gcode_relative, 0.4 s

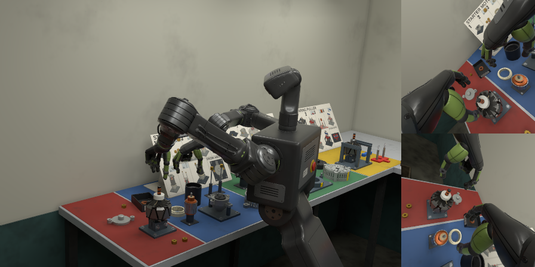R 413 -13 216, 1 -1 -100, 86 51 0, 66, tips 15 7 124, 24 87 126, 7 87 125, -10 40 66, -21 40 59. L 453 132 238, 0 1 -100, -85 53 0, 67, tips 15 -5 124, 23 -88 125, 6 -88 125, -10 -40 65, -21 -40 59. Base. Camera -454 1569 854, 45 -86 -26, -88 -47 6

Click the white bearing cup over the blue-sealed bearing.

T1 G91 G1 X0.4 Y0.1 Z-0.1 A0.0 B0.0 C0.0 S65.9
T2 G91 G1 X-0.2 Y-1.0 Z20.2 A0.0 B0.0 C0.0 S67.6
T2 M100 (little) 0.4 0.9 1.7
